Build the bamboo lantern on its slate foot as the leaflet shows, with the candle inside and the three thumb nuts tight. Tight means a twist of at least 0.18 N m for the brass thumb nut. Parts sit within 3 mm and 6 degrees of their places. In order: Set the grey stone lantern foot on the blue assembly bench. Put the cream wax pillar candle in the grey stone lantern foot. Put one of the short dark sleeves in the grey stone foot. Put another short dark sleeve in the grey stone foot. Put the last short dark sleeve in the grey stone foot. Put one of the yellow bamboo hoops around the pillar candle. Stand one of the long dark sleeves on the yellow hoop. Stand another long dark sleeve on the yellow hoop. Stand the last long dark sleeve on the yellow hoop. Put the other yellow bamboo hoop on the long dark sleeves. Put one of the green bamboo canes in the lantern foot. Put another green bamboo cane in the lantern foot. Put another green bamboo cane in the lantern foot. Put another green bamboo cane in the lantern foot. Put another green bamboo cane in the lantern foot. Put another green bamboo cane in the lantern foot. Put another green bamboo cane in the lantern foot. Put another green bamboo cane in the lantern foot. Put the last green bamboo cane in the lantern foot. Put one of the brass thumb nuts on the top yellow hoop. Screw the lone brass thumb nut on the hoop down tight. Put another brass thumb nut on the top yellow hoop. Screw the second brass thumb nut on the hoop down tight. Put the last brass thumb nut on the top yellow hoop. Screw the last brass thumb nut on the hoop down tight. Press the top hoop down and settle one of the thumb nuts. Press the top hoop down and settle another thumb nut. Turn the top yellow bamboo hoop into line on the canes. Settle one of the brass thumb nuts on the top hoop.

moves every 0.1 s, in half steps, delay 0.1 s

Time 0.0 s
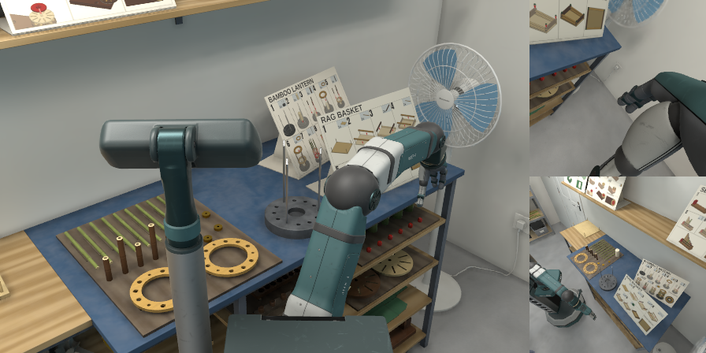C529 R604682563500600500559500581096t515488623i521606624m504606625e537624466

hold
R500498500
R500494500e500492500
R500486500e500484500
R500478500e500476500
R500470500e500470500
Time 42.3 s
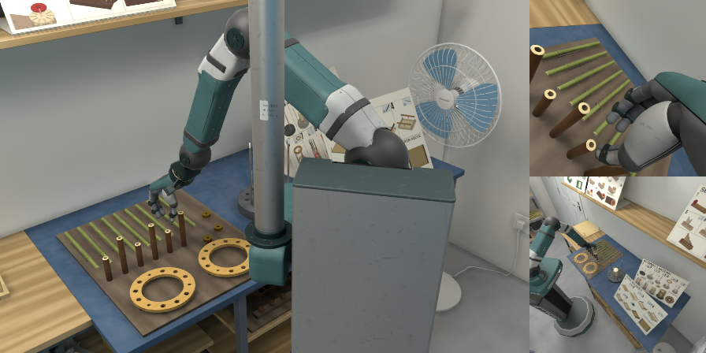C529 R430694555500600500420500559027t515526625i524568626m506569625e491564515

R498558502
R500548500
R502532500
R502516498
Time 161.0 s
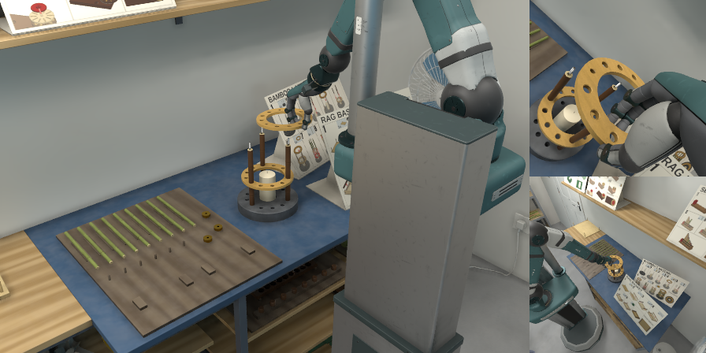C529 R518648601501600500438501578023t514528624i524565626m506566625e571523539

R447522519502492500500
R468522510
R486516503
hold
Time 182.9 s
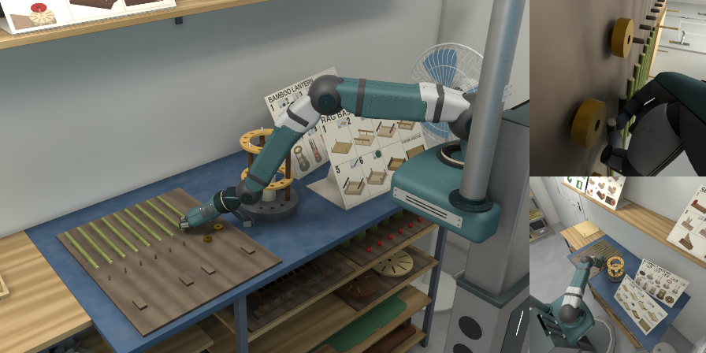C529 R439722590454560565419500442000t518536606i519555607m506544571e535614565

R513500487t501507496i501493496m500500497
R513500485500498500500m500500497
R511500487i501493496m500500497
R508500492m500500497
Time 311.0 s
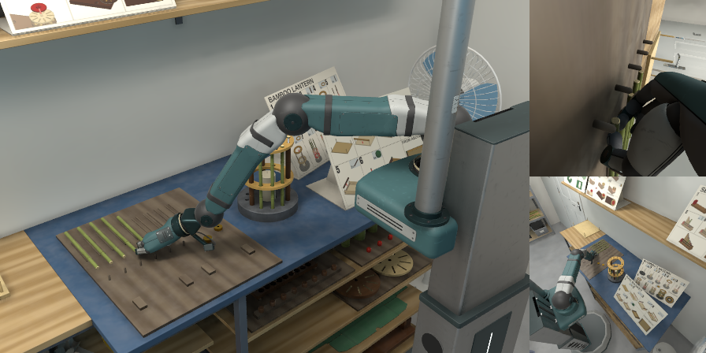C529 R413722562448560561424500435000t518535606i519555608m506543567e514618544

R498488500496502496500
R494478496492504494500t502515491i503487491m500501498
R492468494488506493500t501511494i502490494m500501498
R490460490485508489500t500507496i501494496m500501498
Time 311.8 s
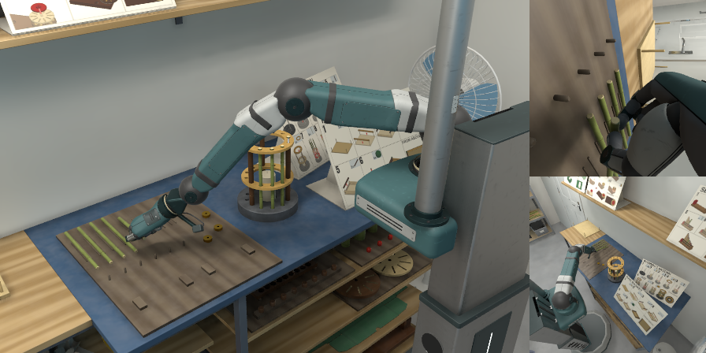C529 R410711558464577552417500444000t518535606i519555608m506545563e515608543

R479444479473520483500
R481446477473522485500
R483450477473522487500
R485454479473524489500
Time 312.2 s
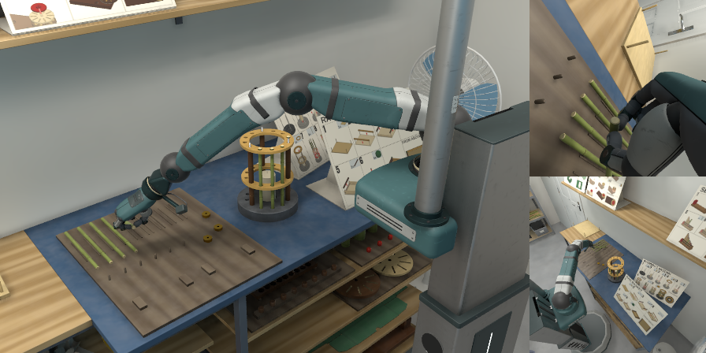C529 R406700553481590540410500457000t518535606i519555608m506545563e515604542

R487458481474526491500
R491462482476526493500
R495462486476526493500
R502462492476528495500
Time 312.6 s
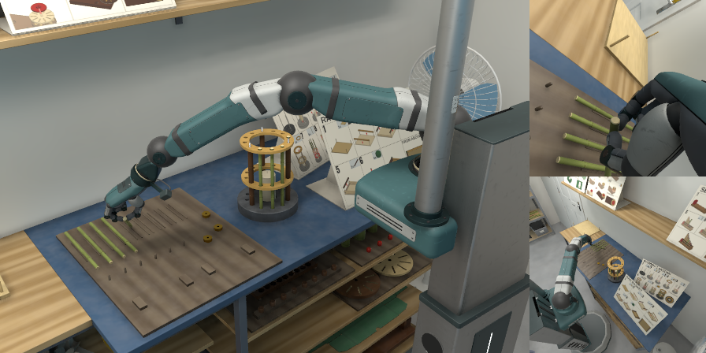C529 R404691548493597525403499475000t518535606i519555608m506545563e515603541

R508464498476530497500
R516466501478530497500
R522468505478528499500
R524466507478530499500
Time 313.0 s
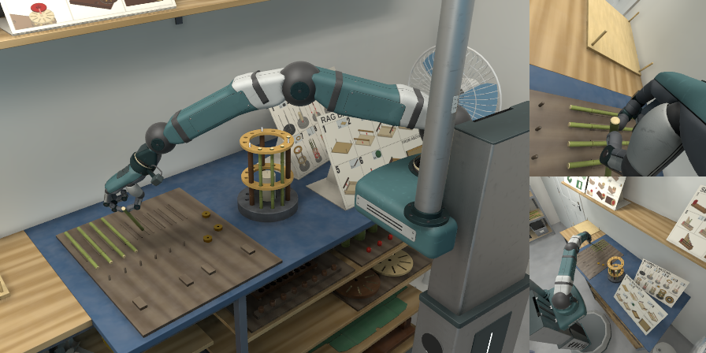C529 R407684547499600509400499496000t518535606i519555608m506545563e517598541

R524464509478530501500
R526458509480530503500
R528452509480530505500
R528448509480528505500
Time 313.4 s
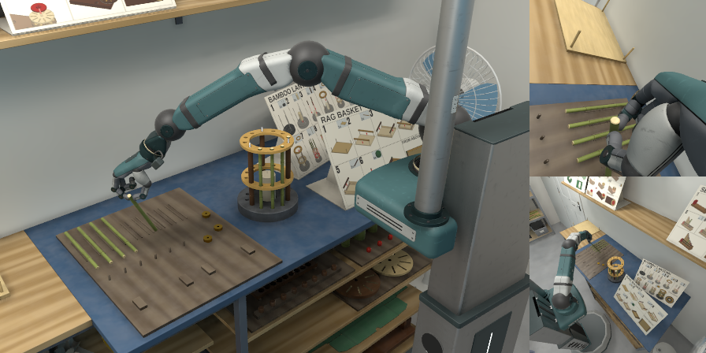C529 R412676548497600493402499519000t518535606i519555608m506545563e521587542

R528448509480528505500
R524454507482524505500
R522460507484520505500
R518466505486518503500
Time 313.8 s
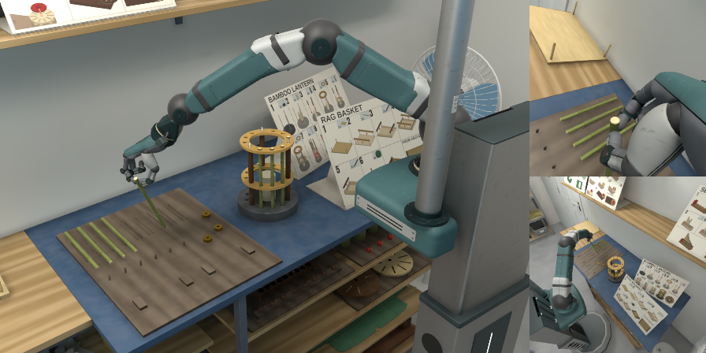C529 R417665549491598481407499538000t518535606i519555608m506545563e528576543

R514474505490514502500
R510482504492510502500
R508486502494506500500
R506492502498504500500
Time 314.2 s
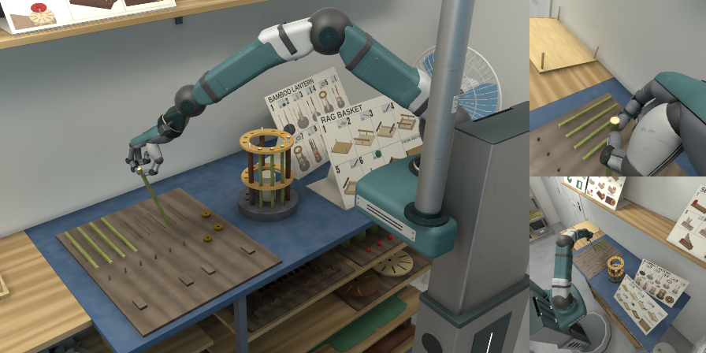C529 R420660550486596475412500547000t518535606i519555608m506545563e532570543

hold
hold
hold
R500494500
R500488500
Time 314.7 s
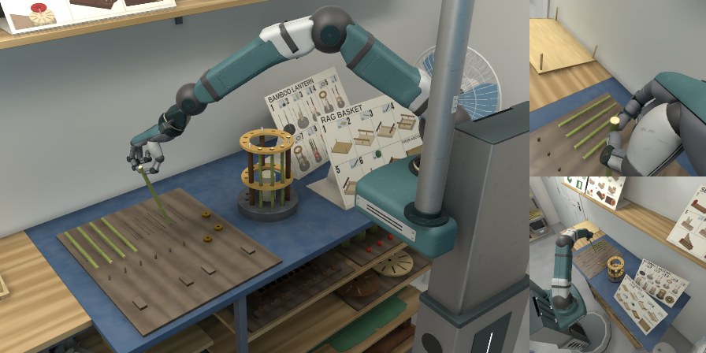C529 R420659550486596474412500548000t518535606i519555608m506545563e532569543

R502480500
R502474502
R504464504500502500500
R508456508
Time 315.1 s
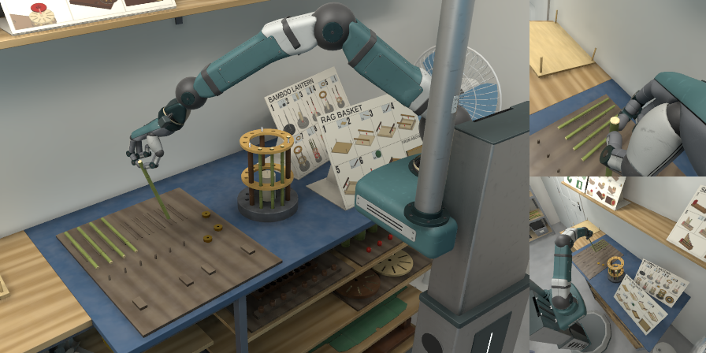C529 R421655550486596474412500548000t518535606i519555608m506545563e534568543

R515452513498504500500
R521454517498506502500
R527458523498506502500
R531460527498508502500
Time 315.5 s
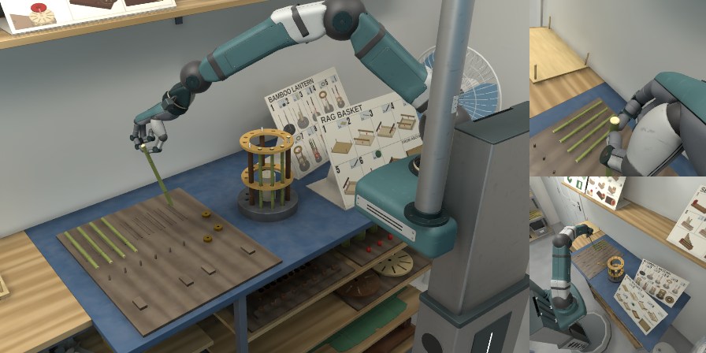C529 R424645553484595474414499551000t518535606i519555608m506545563e539563543

R538466532498510502500
R542472536498510502500
R542476538498510502500
R542478538496512502500
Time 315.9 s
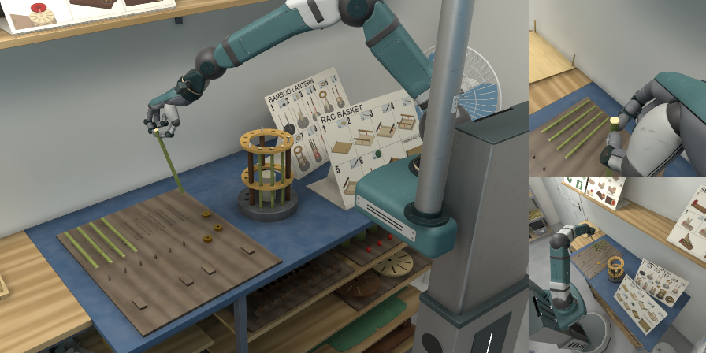C529 R432638560480594474417498556000t518535606i519555608m506545563e546556545

R544478538496512502500
R544478538498512502500
R544476540498512502500
R544478538498512502500
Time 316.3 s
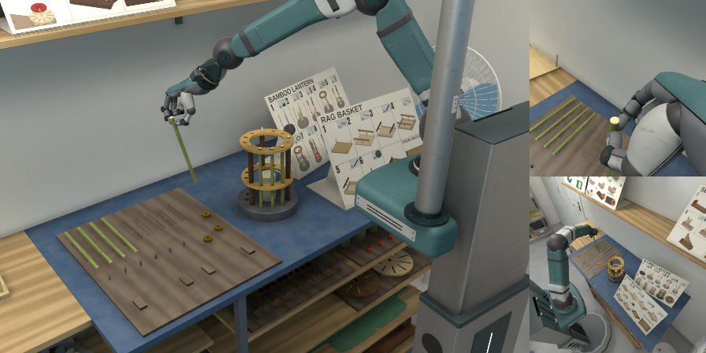C529 R440634568476593473423498564000t518535606i519555608m506545563e555550546

R544478538498512502500
R544478538498512504500
R544478540498514504500
R544478540496514502500
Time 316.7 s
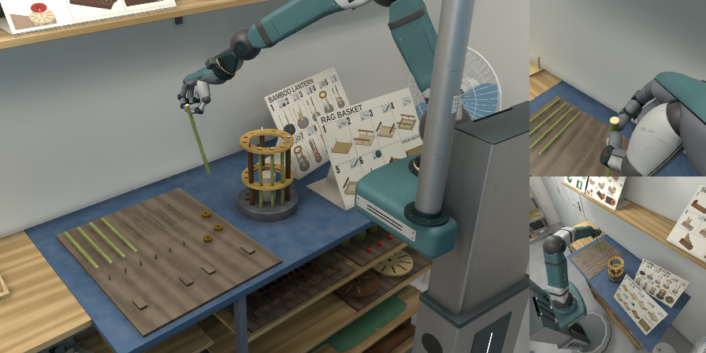C529 R449629576470592474429497571000t518535606i519555608m506545563e563546546

R544478540498514502500
R544476540498512502500
R544476538498512502500
R544478538498514504500
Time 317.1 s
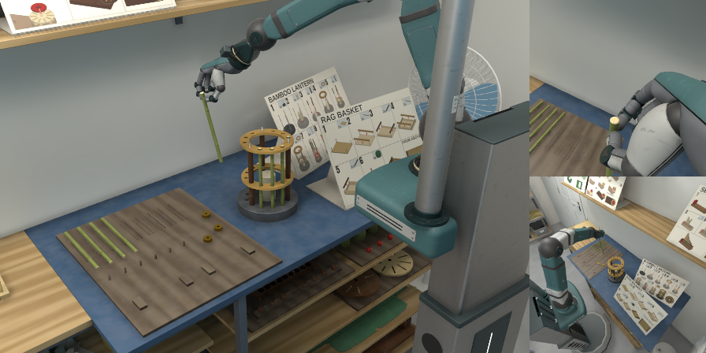C529 R458624584466591476437497577000t518535606i519555608m506545563e571543546

R544478538498514504500
R544478540498514502500
R544478540498514502500
R544478538498514504500
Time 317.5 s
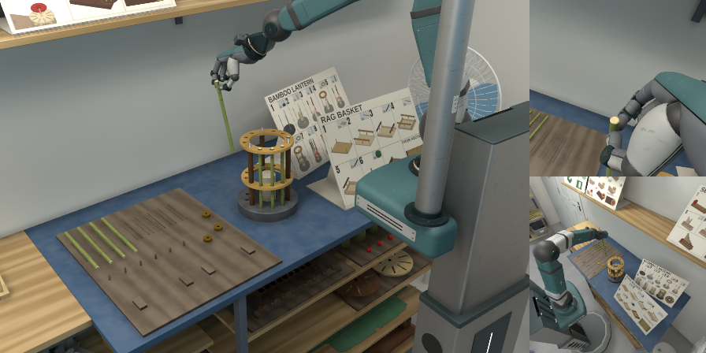C529 R467619592461589478445497583000t518535606i519555608m506545563e578541545

R544478538498514504500
R546478538498514504500
R544478540498514504500
R544478540498516504500t499508496
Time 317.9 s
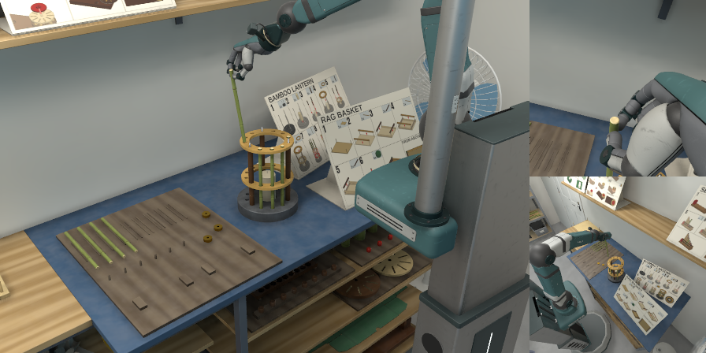C529 R476614599456588481454496589000t518535606i519555608m506545563e585539543

R544478540498516504500
R546478540498514504500
R546478538500514504500
R544478538498514504500
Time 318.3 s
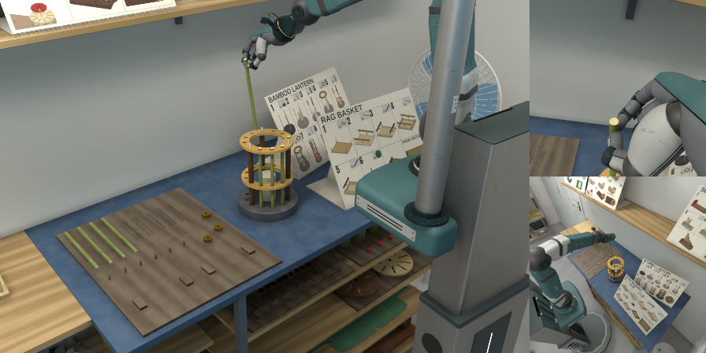C529 R485609607451586485465496593000t516536606i519555609m506545563e590538540

R544478540498516504500
R546478540498516504500
R546478538500516504500
R546480538500516504500
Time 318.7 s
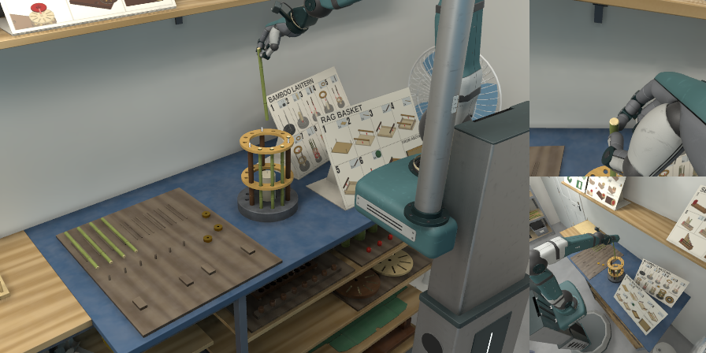C529 R494605615447584490476496597000t516536606i519555609m506545563e595538538

R544484538500516504500
R542492536498514502500
R538500532500512502500
R533508528500512502500
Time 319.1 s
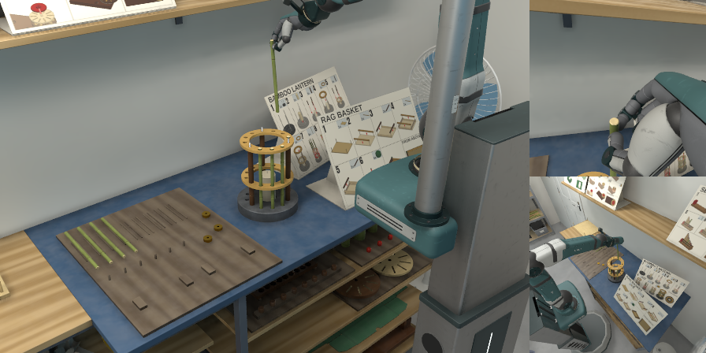C529 R502602623444582495487496599000t516536606i519555609m506545563e597538536

R527516523500510502500t502507496
R521524519500508502500
R519534517500506502500
R515540513500506502500t502508496i502492495
